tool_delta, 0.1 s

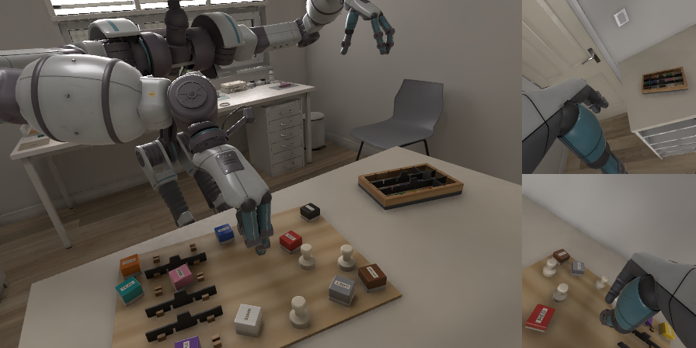R -44 325 402, 4 100 -5, 46 -6 -88, 4, tips 21 41 153, 24 76 155, 9 54 93. L 332 101 1063, 0 100 0, -70 0 71, 119, tips 22 14 152, 30 -130 154, 6 -130 154. Camera 425, -4 44 89, 100 10 0

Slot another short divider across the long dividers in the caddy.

R441506500500499514501t500499500m500500499 L500500500500500500500
